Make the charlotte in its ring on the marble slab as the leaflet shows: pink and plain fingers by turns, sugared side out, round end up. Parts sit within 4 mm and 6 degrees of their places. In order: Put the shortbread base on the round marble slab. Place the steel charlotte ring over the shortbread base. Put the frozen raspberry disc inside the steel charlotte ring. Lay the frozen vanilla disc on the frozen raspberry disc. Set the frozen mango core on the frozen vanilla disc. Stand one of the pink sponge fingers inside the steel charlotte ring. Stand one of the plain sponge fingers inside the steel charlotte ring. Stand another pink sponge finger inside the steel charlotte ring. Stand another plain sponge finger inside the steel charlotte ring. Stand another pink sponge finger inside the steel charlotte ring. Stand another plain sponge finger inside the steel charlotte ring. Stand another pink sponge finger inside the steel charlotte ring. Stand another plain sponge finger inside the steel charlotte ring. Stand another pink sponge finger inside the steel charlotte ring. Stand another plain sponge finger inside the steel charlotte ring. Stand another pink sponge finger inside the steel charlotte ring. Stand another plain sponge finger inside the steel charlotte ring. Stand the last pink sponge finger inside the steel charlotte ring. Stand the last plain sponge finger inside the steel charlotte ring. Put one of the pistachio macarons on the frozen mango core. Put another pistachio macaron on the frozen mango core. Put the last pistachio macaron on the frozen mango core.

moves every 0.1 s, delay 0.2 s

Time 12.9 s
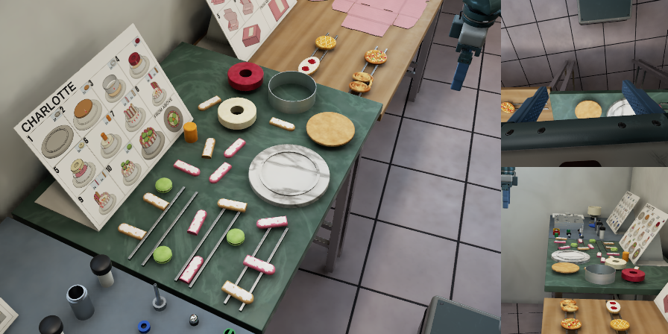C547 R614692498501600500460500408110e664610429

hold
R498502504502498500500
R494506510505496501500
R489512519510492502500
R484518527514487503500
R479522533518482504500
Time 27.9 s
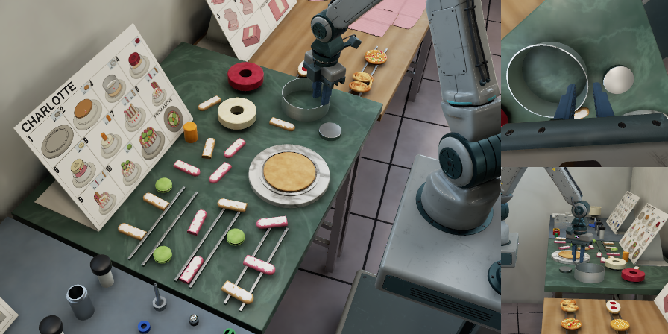C547 R548749541500600500558500418024e588626496

hold
R500508500
R500515500
R500518500
R500516501
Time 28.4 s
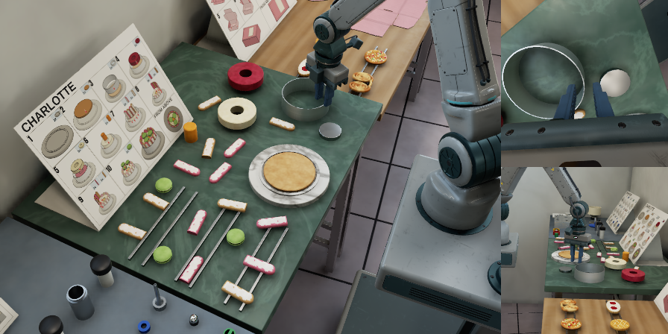C547 R549750540500600500559500419024e588626497

R500513500
R500510500
hold
R500501500
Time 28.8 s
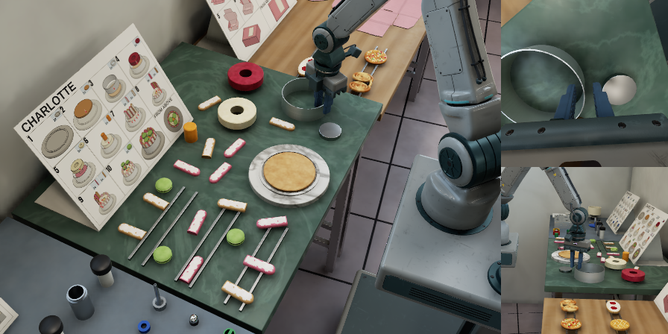C547 R549756541500600500559500419024e586629500

hold
R500500500500500500476
hold
hold
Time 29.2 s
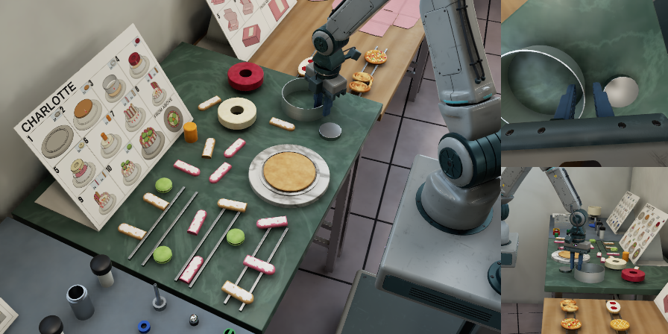C547 R549758541500600500559500419024e585630501

hold
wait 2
R500492500
R500484499501499500500
R498480494501494500500
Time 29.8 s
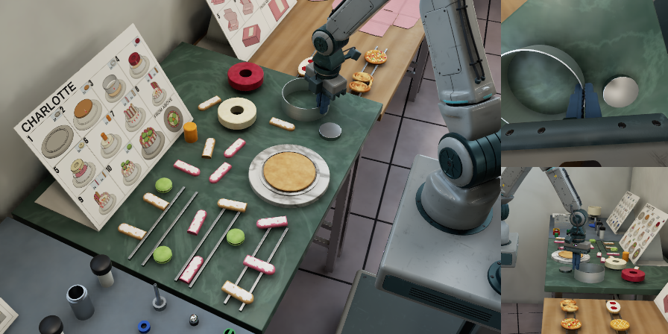C547 R549758541500600500559500419002e585630501

R497481487501487500500
R494485475500476500500
R492489464500466500500
R490493455500457500500
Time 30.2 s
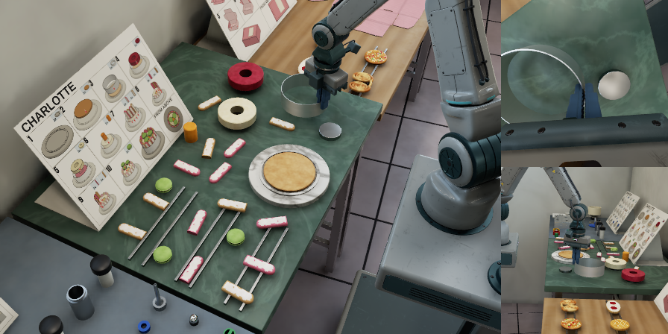C547 R548751538501600500566500425002e588626497

R489495451500453500500
R489497449500451500500
R489498449500451500500
R489499452500454501500
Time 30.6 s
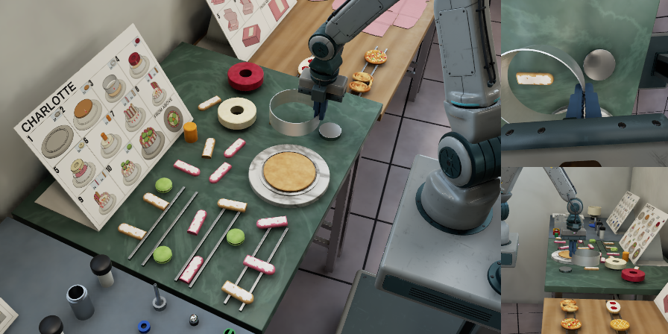C547 R544748522501600501596499472003e590621490

R490500457500459501500
R493502467499469500500
R495503478499479500500
R497503489499489501500
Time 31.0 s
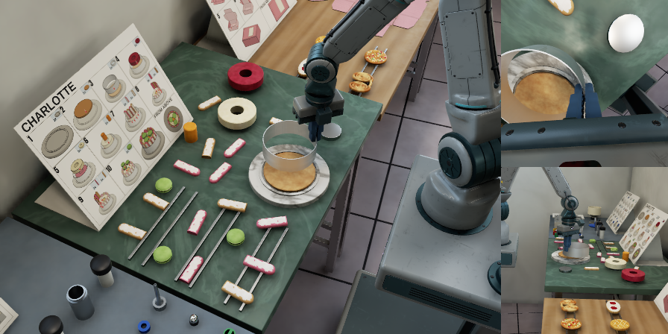C547 R539748502501600501593499536003e590619485

hold
hold
hold
R499504500
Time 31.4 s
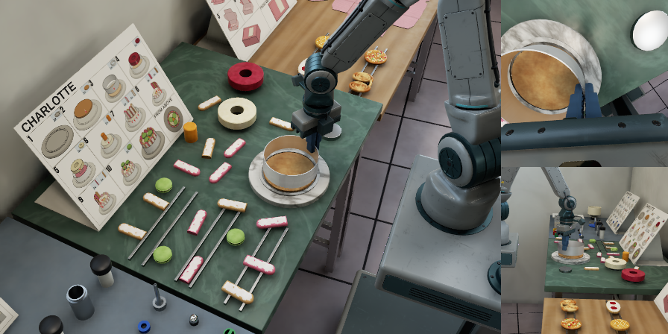C547 R538749496500600501584499554003e589619485

R499507499
R499509499499500500500
R500508500
R500507501
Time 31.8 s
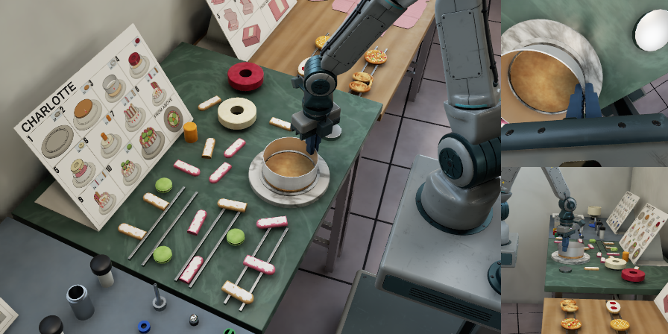C547 R538751496500600501584499554003e588620486

R499505500
R499503500
R500501500
hold
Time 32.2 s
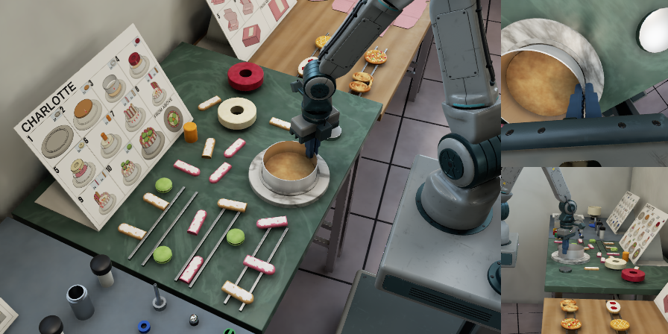C547 R537754496501600500584500554003e585622488

hold
R501500500500500500512
hold
hold
hold
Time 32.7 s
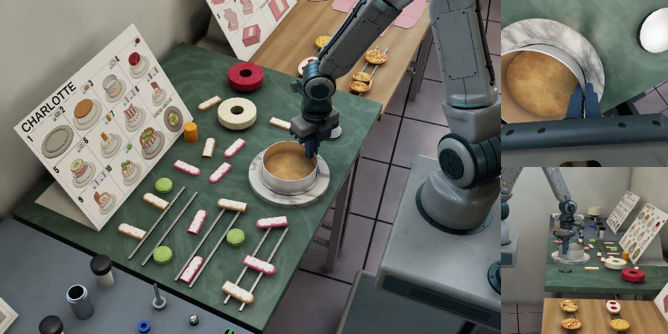C547 R537754496500600500584500554004e585622488

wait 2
R499493500
R499485501
R498478504500502500500
R495478509500504500500
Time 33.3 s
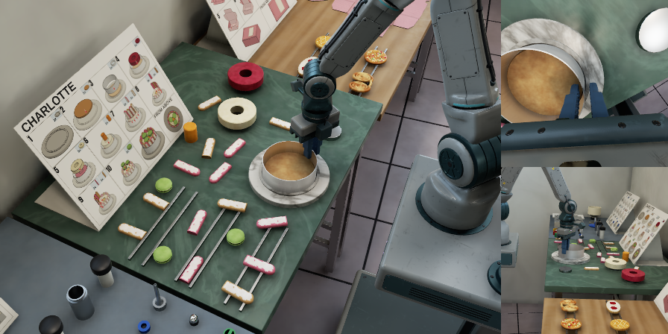C547 R537752496500600500584500554015e586621487

R488485522500508500500
R481493537499513500540
R474499550499517500540
R471502558499520499540
